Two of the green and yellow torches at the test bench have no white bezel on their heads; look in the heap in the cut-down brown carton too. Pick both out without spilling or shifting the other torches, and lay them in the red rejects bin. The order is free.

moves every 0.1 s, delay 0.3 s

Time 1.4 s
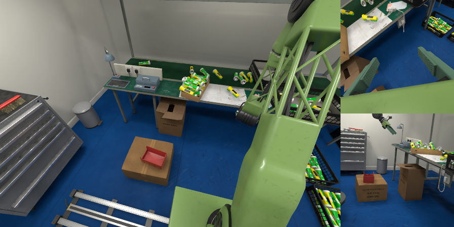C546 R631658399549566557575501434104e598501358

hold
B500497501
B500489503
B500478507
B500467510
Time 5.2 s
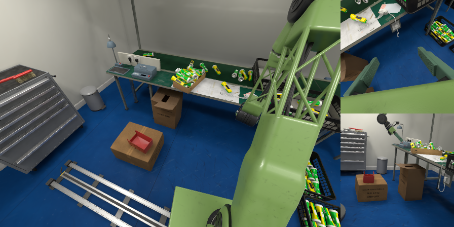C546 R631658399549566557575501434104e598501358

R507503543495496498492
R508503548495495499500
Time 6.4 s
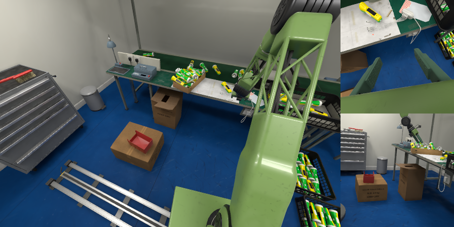C546 R640662455536577553589489455082e598511369

R507503551499491503497
R507503551499491502500
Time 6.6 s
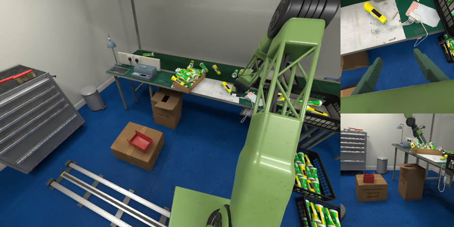C546 R641663466531579553591490461079e599515373

R506503552500490502496
R507503553500489503500
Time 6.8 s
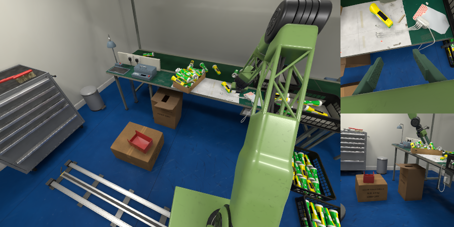C546 R643664477526580554594492468075e601520376

R508506554501488503497
R509510552502488503500
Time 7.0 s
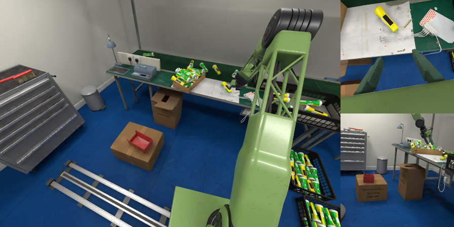C546 R644665488520581555596493475072e603526380

R510513550502488503496
R512516548503488502500
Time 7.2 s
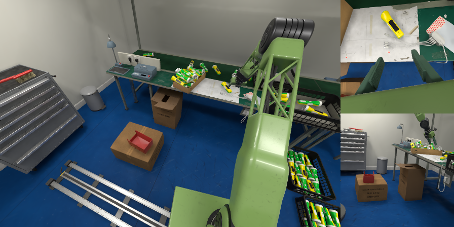C546 R646666500514582556598495483068e606533384

R513520546503488502497
R513522544504487502500
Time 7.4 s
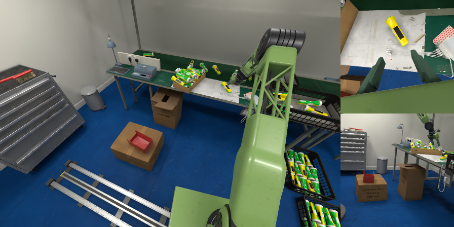C546 R648668511507581558600497492065e609542389

R513523542505487502500
R512520534506490501500
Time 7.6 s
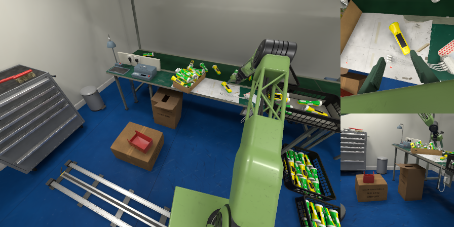C546 R651672521500581559600499501061e613553394

R510515525506492500500
R506508513
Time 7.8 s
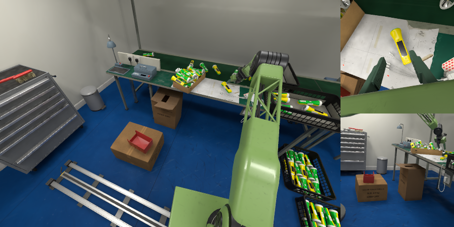C546 R653677531493579561599500512060e617567399

R502504505501499500497
R500499501
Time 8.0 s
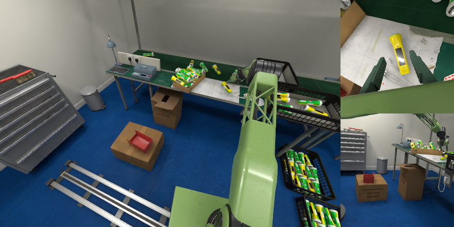C546 R656681538488577563598500519060e621580402

R500500500500500500497
hold
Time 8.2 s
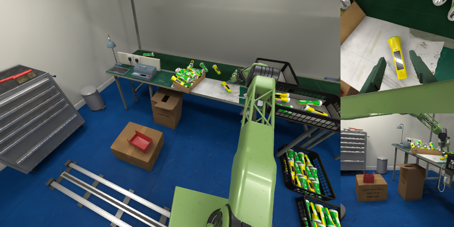C546 R656683540486576564598500521060e622586403

hold
R499509504
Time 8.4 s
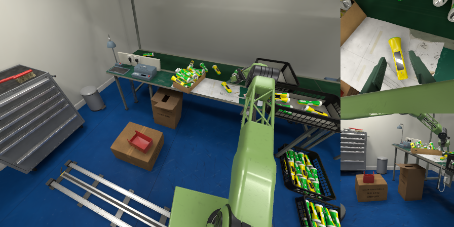C546 R656682540486576564598500521057e622587403

R497518507
R495524509500499500500
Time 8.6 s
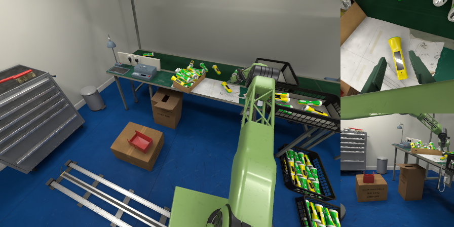C546 R656682540486576564598500522057e622587403

R496521508
R498519506
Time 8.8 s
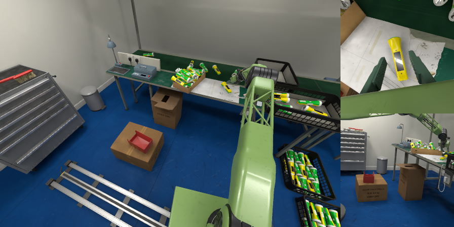C546 R656685541486576564598500521057e622589404

R499518504
R499516503
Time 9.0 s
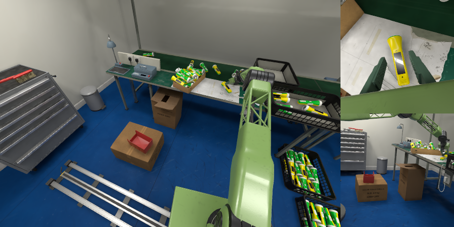C546 R655690543486576564597500522057e622594405

R500517503
R500515503
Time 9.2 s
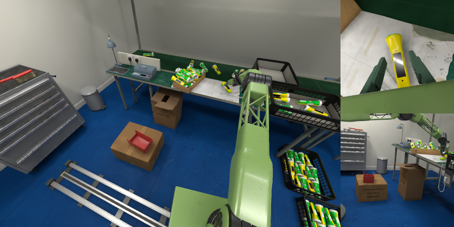C546 R655694544486576564597500522057e622599406

R499513502
R499508501
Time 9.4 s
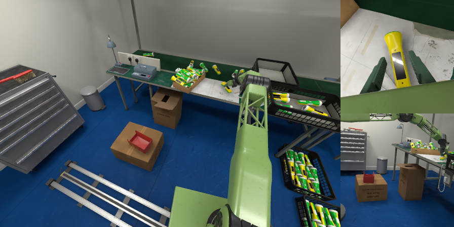C546 R654698545486576564597500522057e622603407

hold
R501499500
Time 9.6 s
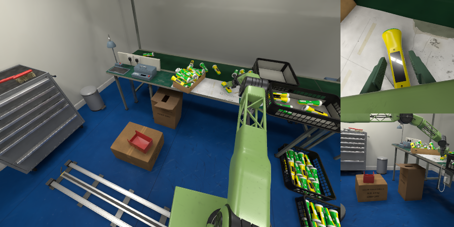C546 R654701545486576564597500522057e622606408

R500500500500500500467
R500501500
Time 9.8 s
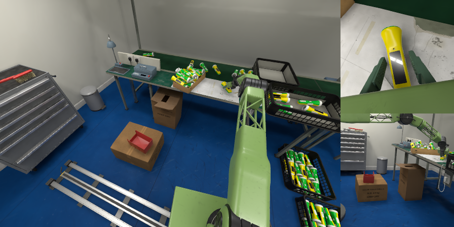C546 R654702546486576564597500522057e622608408

hold
hold
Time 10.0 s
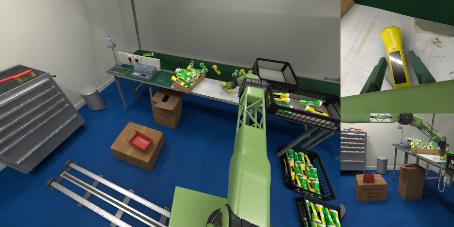C546 R654702546486576564597500522057e622608408

hold
hold
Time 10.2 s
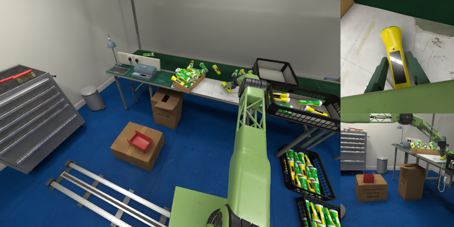C546 R654702546486576564597500522040e622608408

hold
hold
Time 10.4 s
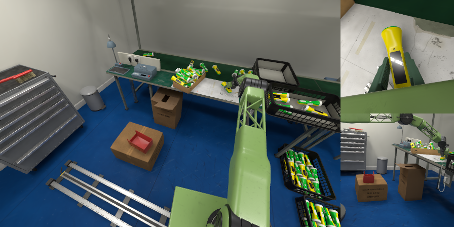C546 R654702546486576564597500522035e622608408

R500488500
R500476500
R498468495500499501500
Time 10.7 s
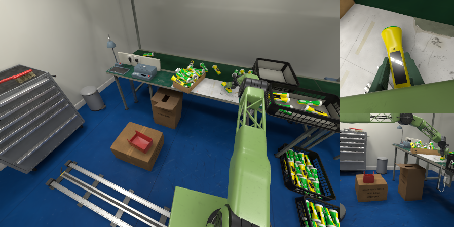C546 R654702546486576564597500522035e622608408

R495470489
R491472478500499502500
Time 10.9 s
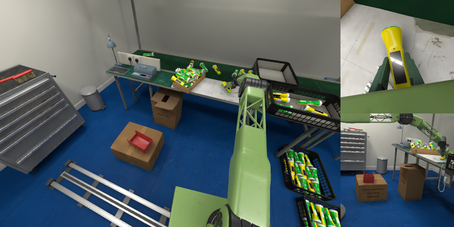C546 R654701545486576564597500522035e621607407

R485475467501499504500
R483478460500499505500
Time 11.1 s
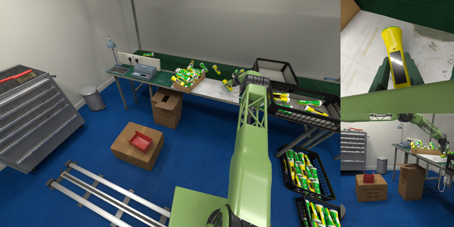C546 R654694545485575564597500523035e621601407

R481478457500499505500
R479479457500498505500
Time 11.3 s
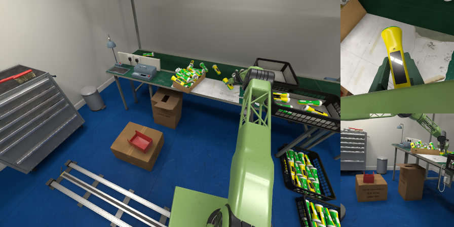C546 R652688541484575564597501523035e621589405

R477480457499498505500
R475483457499498505500
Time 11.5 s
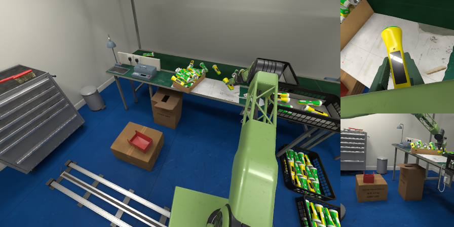C546 R648683532481574565597504524035e621576401

R472485458499498505500
R469489459499498505500
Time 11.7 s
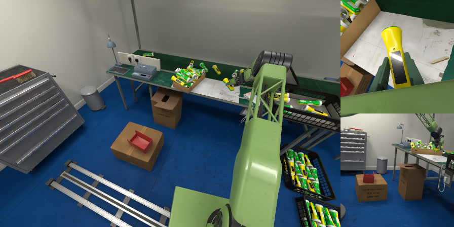C546 R644678523478572565597508525035e620564396

R466491460499497505500
R464493462499497506500
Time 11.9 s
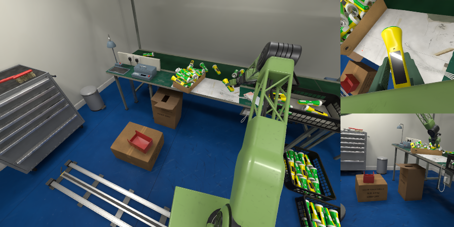C546 R638674513475572565596511525035e618553392

R462496463499498506500
R461499463499498505500
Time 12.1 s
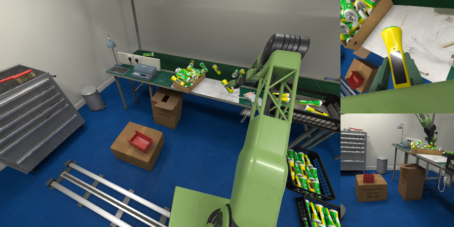C546 R632671504471571564595515526035e616545388

R461499464499498505500
R460500465499498506500
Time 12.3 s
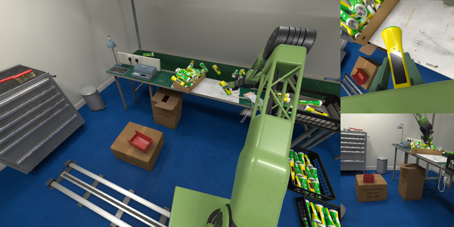C546 R624669496467570564594518528035e614539385

R460500465499497505500
R460500465498497505500
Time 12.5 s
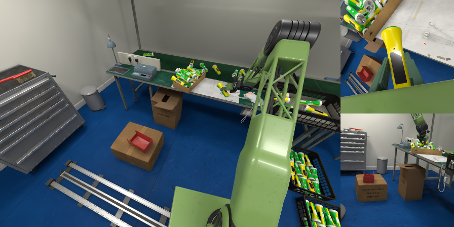C546 R616669487464569563593522529035e611533383

R460500465498498505500
R460500464498498505500
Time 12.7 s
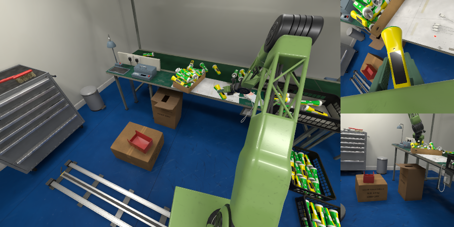C546 R607669480461568563592526529035e608529381

R461500465498497505500
R466499470499497505500
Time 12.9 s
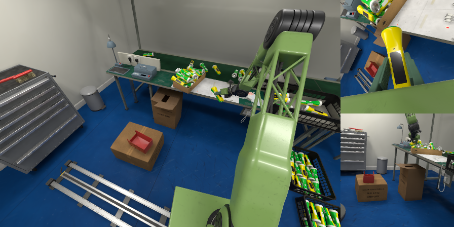C546 R598669472458567561591529531035e604526380

R473500476499498504500
R484501487
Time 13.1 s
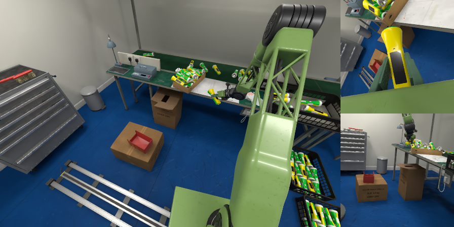C546 R587668462454566560589533532035e599521378

R494500496499499501500
hold
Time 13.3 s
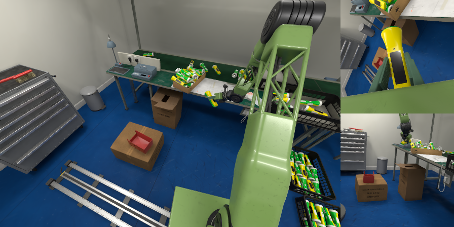C546 R582668457451565559587536533035e598520378

hold
hold
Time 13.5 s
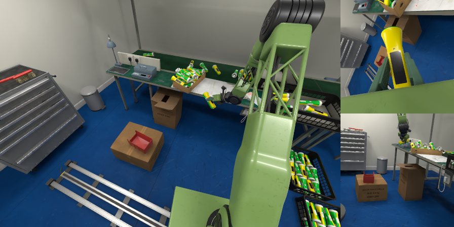C546 R578668454450564558587537533035e597520377

hold
hold
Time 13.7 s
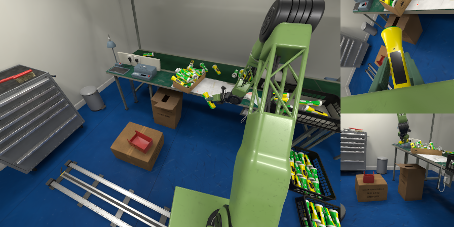C546 R578668454449564557586538533035e597520377

R500501501
hold
R500500500
hold
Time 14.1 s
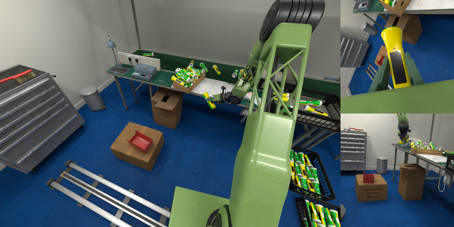C546 R578668454449564557586538533035e597520377

hold
B500501503
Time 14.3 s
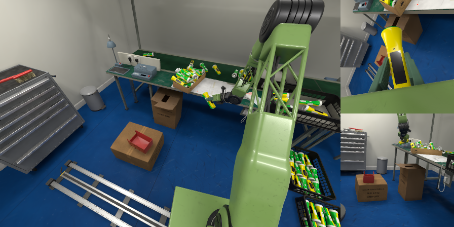C546 R578668454449564557586538533035e597520377

B501503513
R499500500 B501505527
